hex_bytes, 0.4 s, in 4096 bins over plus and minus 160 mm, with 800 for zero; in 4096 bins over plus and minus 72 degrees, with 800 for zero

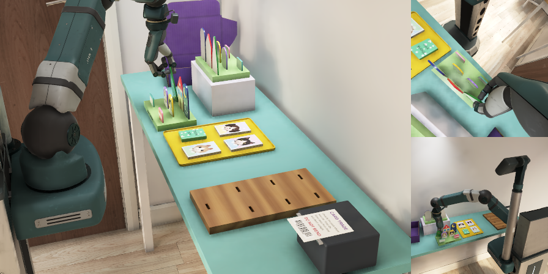R -121 600 1620, 57 80 19, -76 60 -26, 0, tips 15 47 121, 18 60 109, 6 44 74. Base. Camera 714, -2 45 89, 100 4 0

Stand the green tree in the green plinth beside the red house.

7F97E1894800800800FFF800800800800800800800800800800800800
